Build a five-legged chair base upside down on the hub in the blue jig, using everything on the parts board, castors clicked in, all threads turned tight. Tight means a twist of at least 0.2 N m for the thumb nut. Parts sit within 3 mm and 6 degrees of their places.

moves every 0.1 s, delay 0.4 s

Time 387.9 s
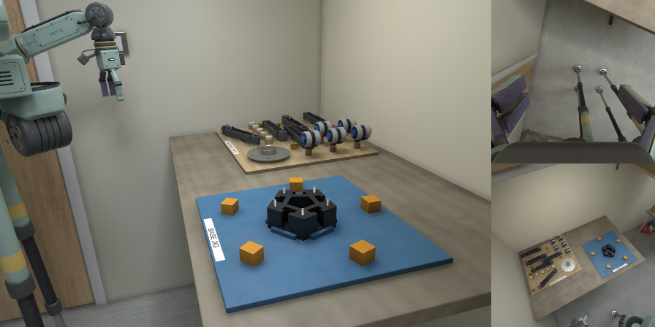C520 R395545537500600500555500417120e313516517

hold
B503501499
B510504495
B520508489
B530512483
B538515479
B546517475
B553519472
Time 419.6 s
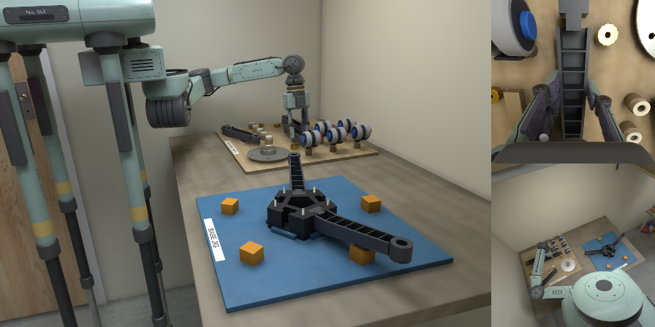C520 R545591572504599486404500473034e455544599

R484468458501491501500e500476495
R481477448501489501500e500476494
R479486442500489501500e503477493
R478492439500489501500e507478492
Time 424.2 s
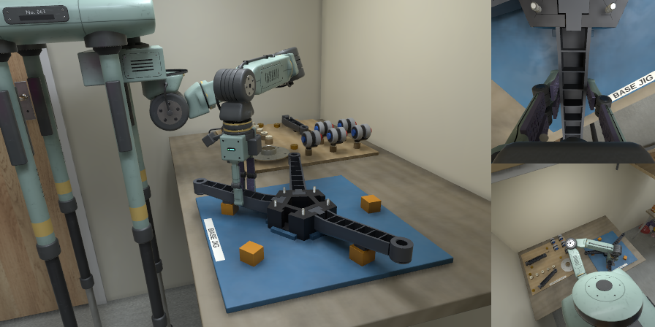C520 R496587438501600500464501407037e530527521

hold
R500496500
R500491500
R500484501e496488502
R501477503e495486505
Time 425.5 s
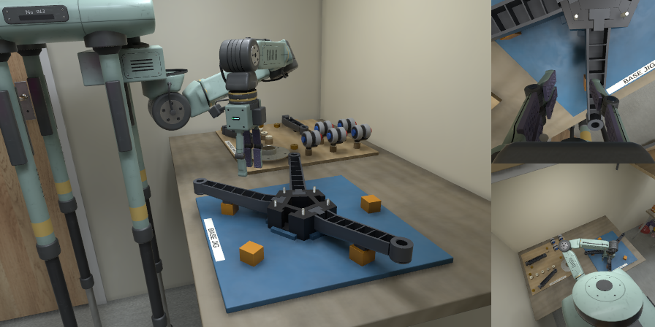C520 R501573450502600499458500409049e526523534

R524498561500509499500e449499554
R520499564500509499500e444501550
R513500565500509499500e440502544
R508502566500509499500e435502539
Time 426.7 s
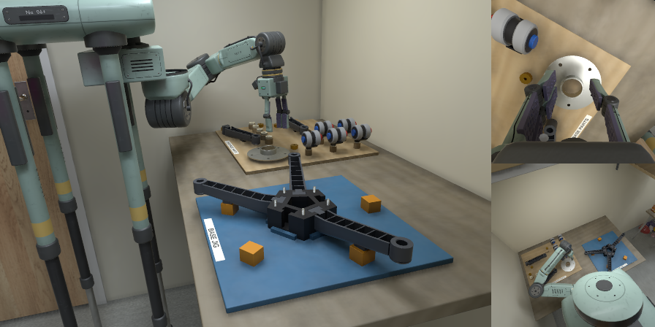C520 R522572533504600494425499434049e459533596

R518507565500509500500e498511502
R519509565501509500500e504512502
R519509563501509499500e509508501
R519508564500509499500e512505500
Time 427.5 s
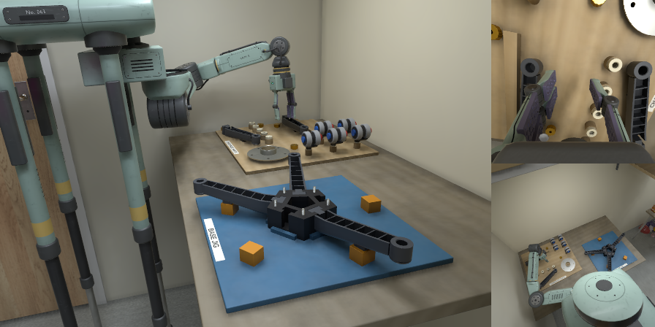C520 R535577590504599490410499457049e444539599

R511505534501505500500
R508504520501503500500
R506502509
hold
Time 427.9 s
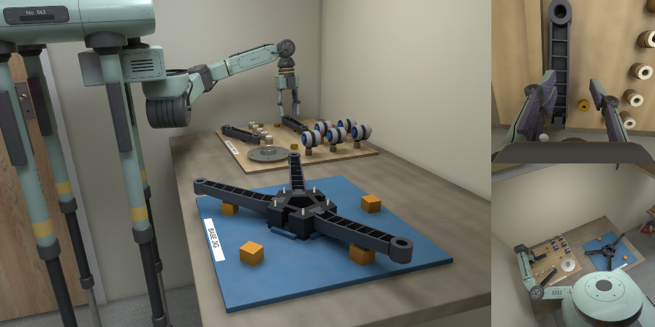C520 R541581617503599488405499469049e454541598

hold
R501500499
hold
hold
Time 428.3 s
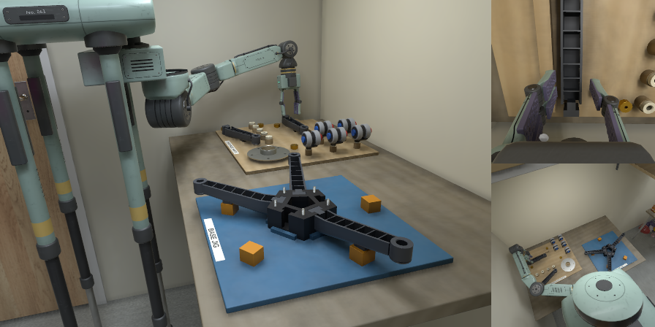C520 R543582625503599488404499473049e461541597

R501504500
R501509500
R501516499501500500500
R501519499
R501515500
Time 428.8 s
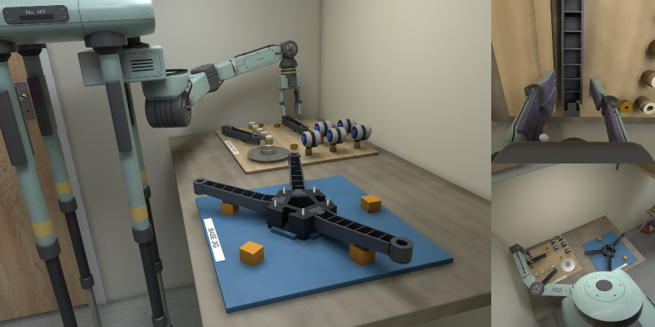C520 R544582625503599489404500473049e461541597

R500509500
R500504500
hold
hold
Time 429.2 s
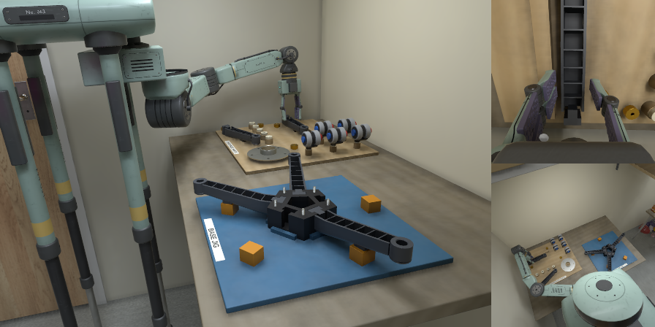C520 R544589625503599490404500473049e460544598

R500501500500501500460
R500500500500501499460
R500500500500500500460
R500500500500500500460
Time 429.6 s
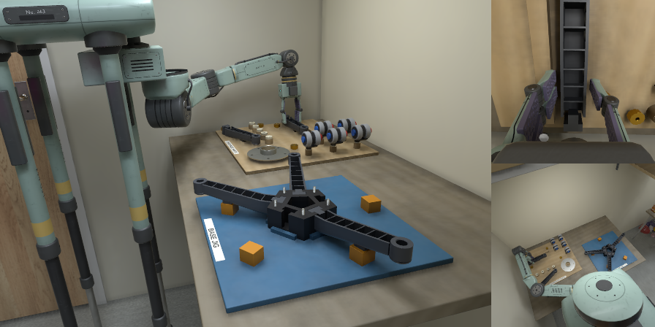C520 R544591625503599490404500473049e460546598

R500500499500500500463
hold
R500500500
hold
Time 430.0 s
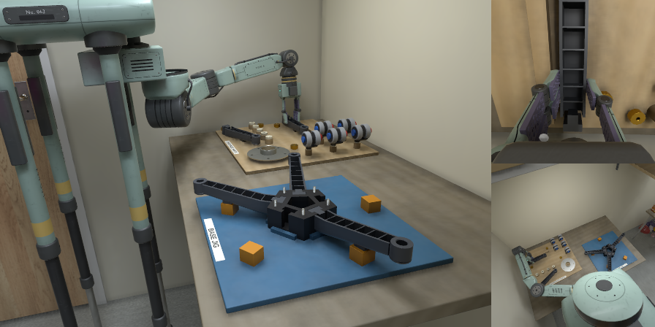C520 R544591625503599490404500474036e460546598

hold
R500497500
R500494499
R499488493e497491500
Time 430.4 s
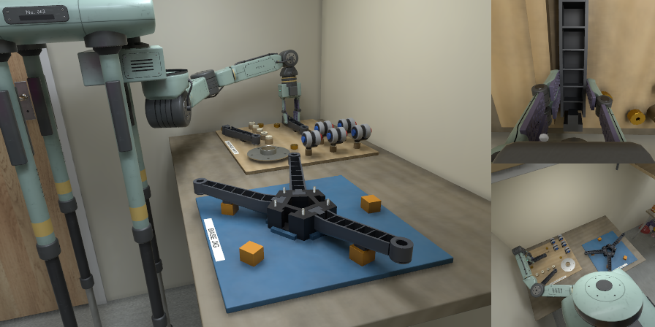C520 R544591625503599490404500474036e460546598

R498482485499502500500
R495478472499504500500
R493477459499505500500e484489501
R492478450499506500500e483480500
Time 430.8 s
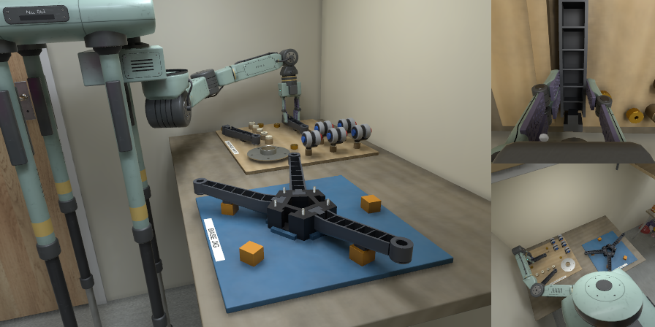C520 R544589624503599490404500474036e460545598

R491478443498507500500e485480499
R490479440498508500500e489486499
R490479438498508500500e494490499
R491480440497507500500e497484497
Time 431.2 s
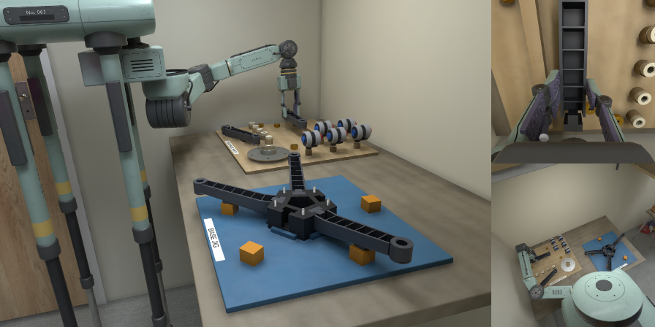C520 R542580610503599490402501480036e455541598

R491482439497507500500e497474494
R490485438498508501500e501477494
R490489438498508501500e507487496
R491493436498508500500e512493497
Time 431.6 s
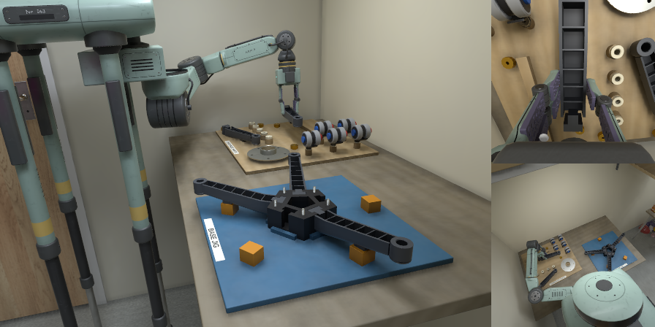C520 R538571584502599488400501491036e450534598

R491495435498508500500e516492496
R490495435497508500500e522497496
R490496435497508500500
R490497435498508501500
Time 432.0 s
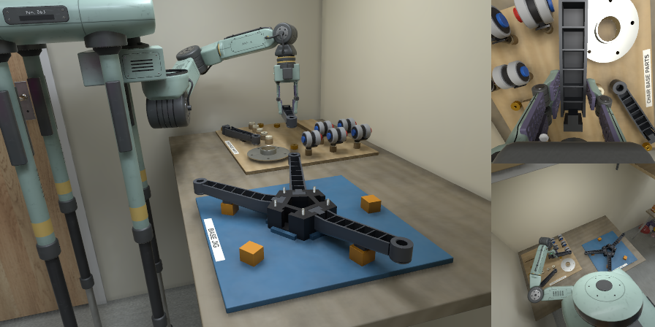C520 R534566557500599486400500503036e450525595

R490497436498508501500e535490487
R490497435498508500500e536487484
R491498436498508500500e544497483
R491499437498508500500e551504479
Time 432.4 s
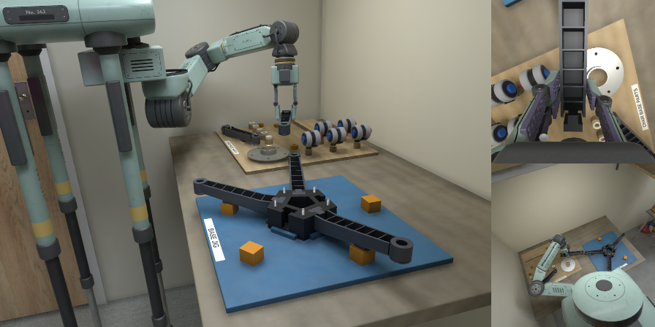C520 R529564529498599484401500514036e459523594

R491499436497508500500e550501473
R490499435497508501500e550499466
R490500435498508501500e556508460
R490502435498508500500e553507454
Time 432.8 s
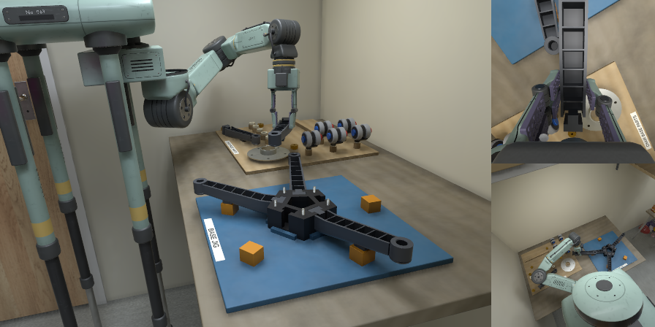C520 R525564500495599483404500527036e477518587

R490503436498508500500e543498451
R490503436498508500500e539499447
R491504435498508500500e540510442
R491506436498508501500e533509440
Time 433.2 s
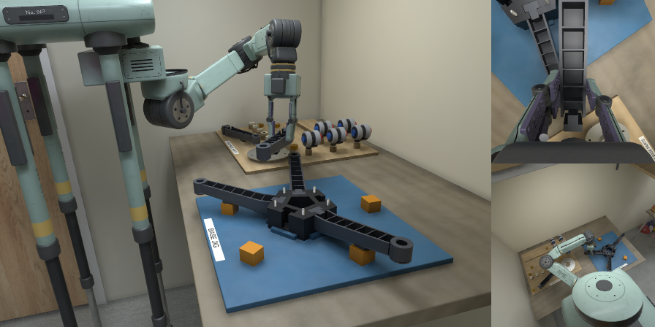C520 R521564472492598482408500538036e500519572

R490506436497508501500e524502440
R490507435497507500500e518501439
R491509438498507500500e513503441
R492511445498507500500e509505446
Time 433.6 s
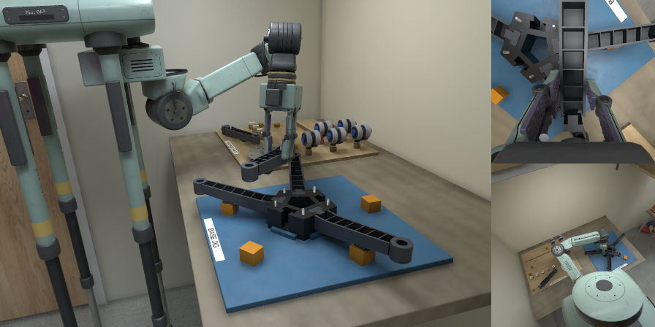C520 R517566444490598482413500549036e519520548

R494511454498505500500e505506456
R496509467498504500500e502505469
R498507480
R500503491499501500500
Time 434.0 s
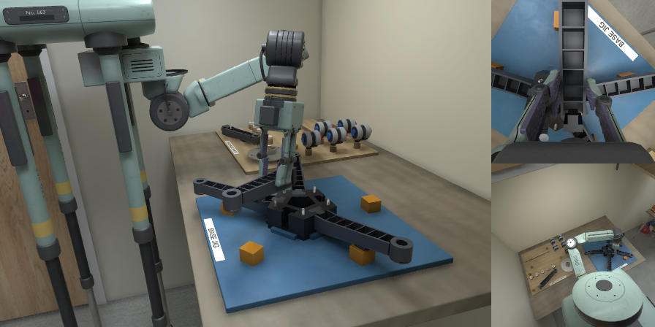C520 R512570417486597482419500559036e528521521

hold
hold
R500500500
hold
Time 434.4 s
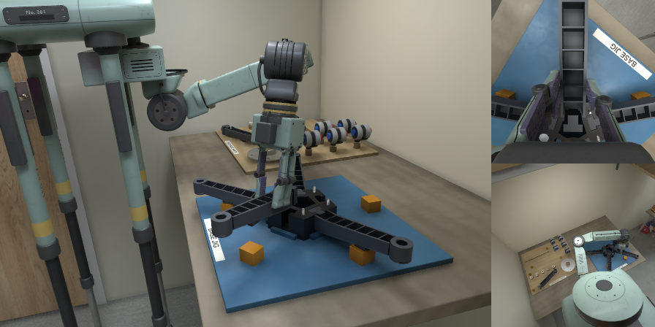C520 R511574404485597481422500563036e529523506

hold
R500501500
R499502500
R499505500
R499507500
R500507500
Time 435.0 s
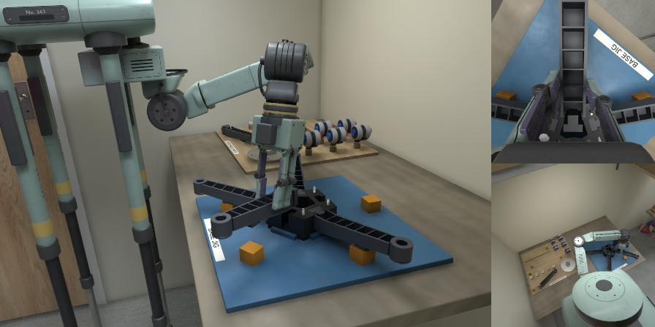C520 R511574404485597481423501563036e529523505

R500508500
R500511500
R500515500
R500516500499500500500
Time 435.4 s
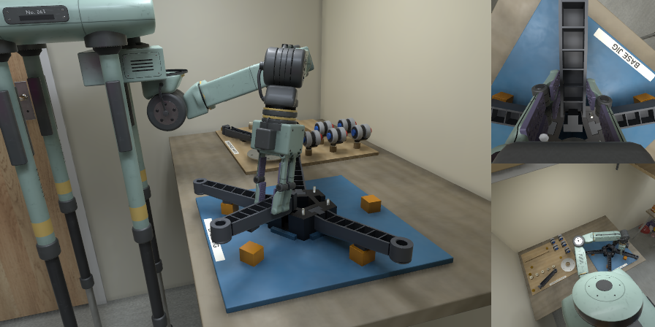C520 R510576404485597481423500563036e530525505

R500515500e501504502
R500511500
R500506500
R500503500
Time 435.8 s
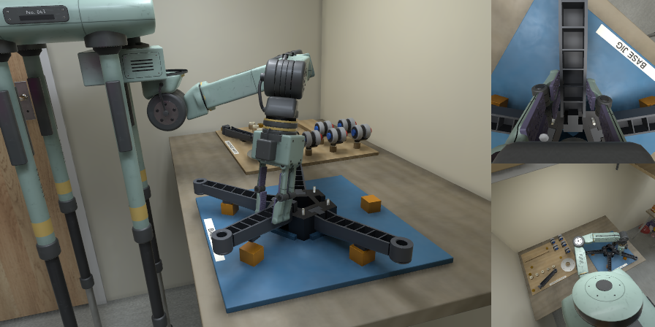C520 R510582404485597481423501563036e530527505

hold
hold
R500500500501500500513
hold
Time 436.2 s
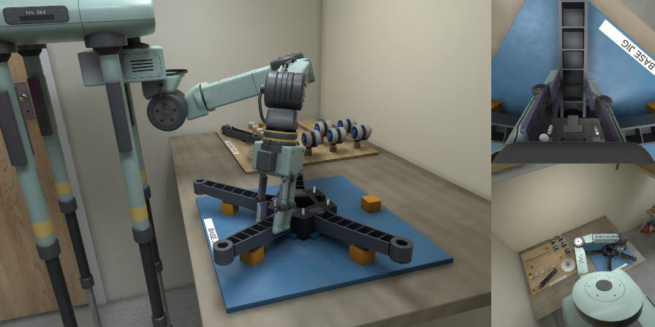C520 R510586404485597481423501563036e531529506

hold
R500500500
hold
hold
R500498500
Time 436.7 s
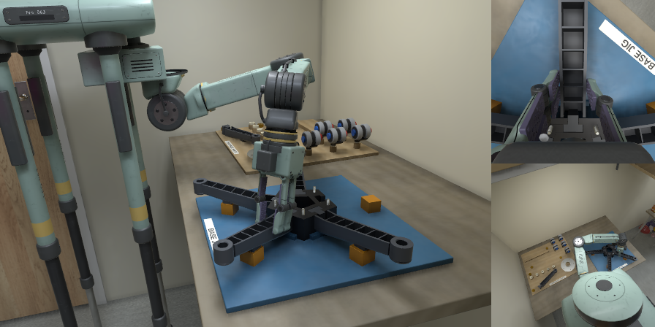C520 R510586404485597481423501564040e531529506

R500495500
R500488501
R500481503
R499478511500498499500
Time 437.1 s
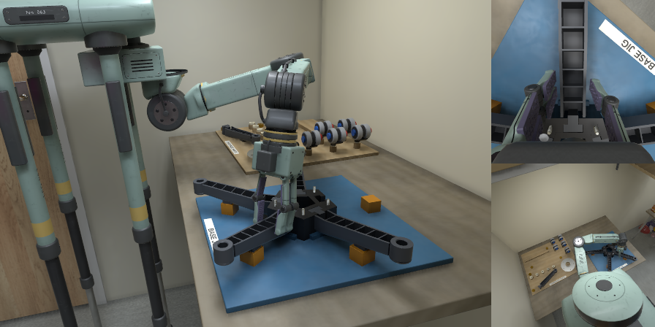C520 R510586404485597481423501563049e531529506

R497480522501495499500e496484521
R496483537502493499500e494483534
R494488550502491499500e491485547
R493492559503490499500e490494554
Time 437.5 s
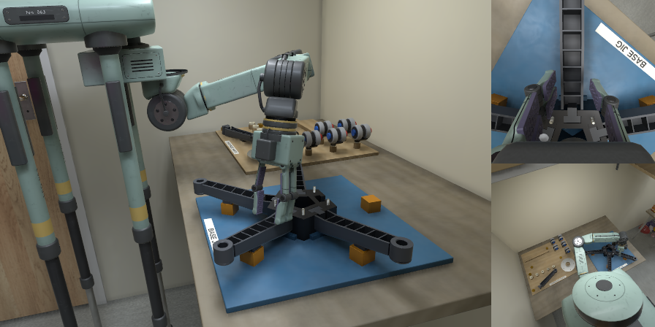C520 R510580405486597481422501563049e530527506

R492494564504488499500e491508557
R494495565504488499500e486509558
R498496563504488499500e479503558
R505495562504488499500e473502558
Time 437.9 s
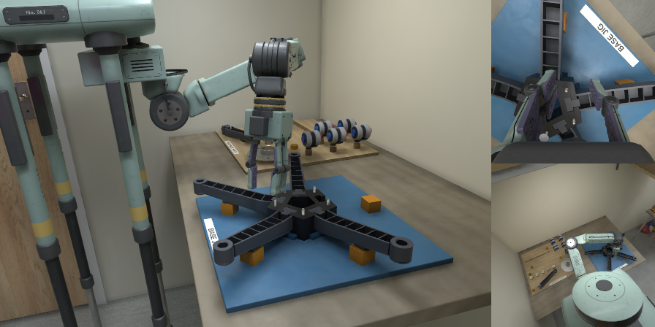C520 R508573423490598482415502553049e528520521

R514496559504488500500e470505554
R522497559504488500500e468509549
R526497558504489500500e465507545
R526498558504489500500e459500542
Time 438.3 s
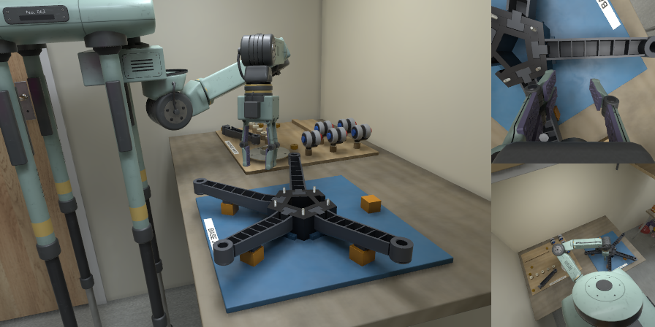C520 R506571451496599485407502537049e520522547

R523499561504488500500e457502538
R518501563504488500500e457508535
R513502564504488500500e455512533
R507504564504488500500e452511529
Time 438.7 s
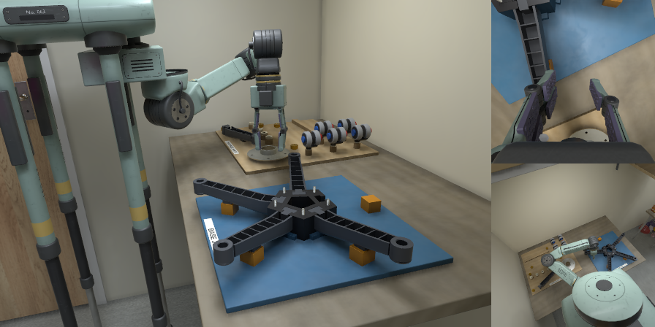C520 R515569477499599489402501520049e506526570

R501505565505488500500e445503526
R495506565505488500500e436491521
R489507564504488500500e432490516
R483508563504488501500e436500512
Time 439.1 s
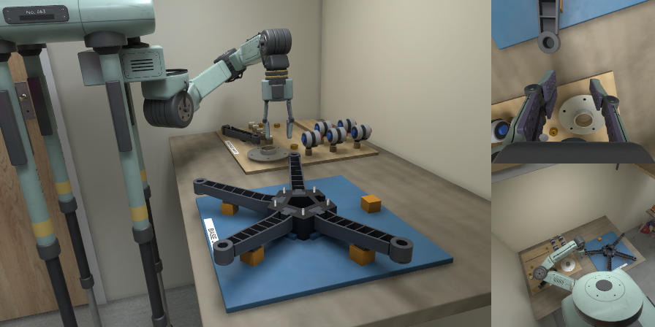C520 R522570505500600494400500501049e486529586

R478508559504488501500e436495504
R473509557504488501500e434494499
R467509556504488501500e436503496
R465509552504489501500e438499489
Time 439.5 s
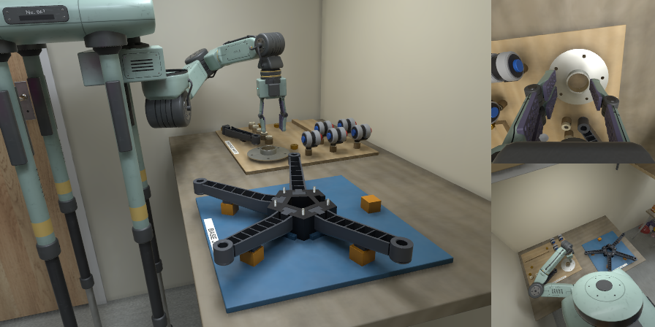C520 R518573533501600499402501483049e458528595

R462510550504488502500e438494483
R463509549503488502500e447501483
R467510552503488502500e457507485
R475510552503489502500e472509489
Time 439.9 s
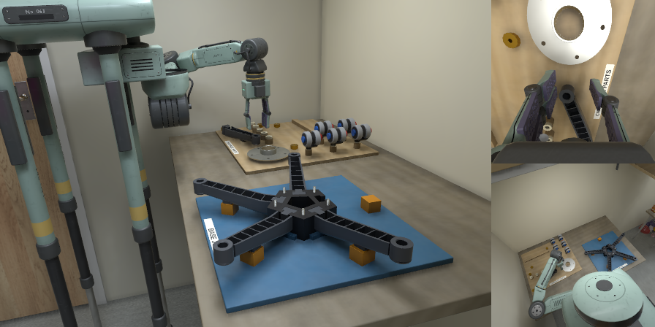C520 R505577558499600504406500465049e429529596

R483509550503490502500e484507493
R491507541503492502500e493502497
R496505527502495501500
R500502514502498501500
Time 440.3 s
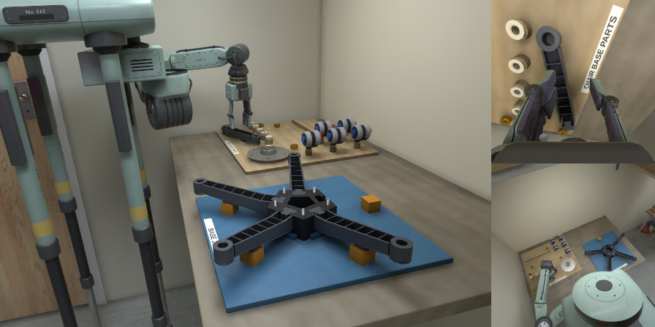C520 R490581580495600508414500449049e405529588

R501501506
hold
hold
hold
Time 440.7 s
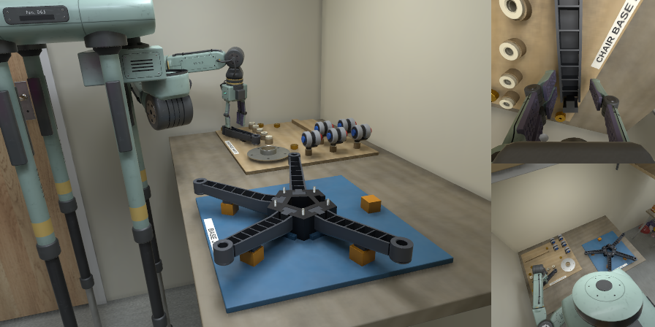C520 R485584596492599510420499440049e400531586

R501502500
R501506500
R500511500500500499500
R500516500
R500517500
